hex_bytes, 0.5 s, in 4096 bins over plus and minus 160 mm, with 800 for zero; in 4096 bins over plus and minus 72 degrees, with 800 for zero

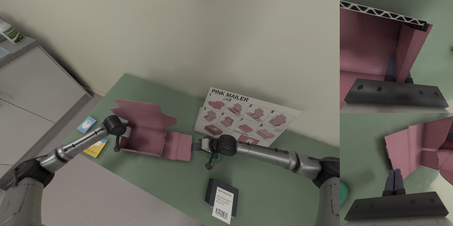R 148 654 133, -64 76 11, -75 -65 13, 1. L -264 686 209, 4 100 0, -98 4 18, 9. Base. Head 0 62. Camera 715, 0 88 47, 100 0 0

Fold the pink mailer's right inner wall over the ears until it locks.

8116BF92B801800809F1280080780084F800800F01800800800800800
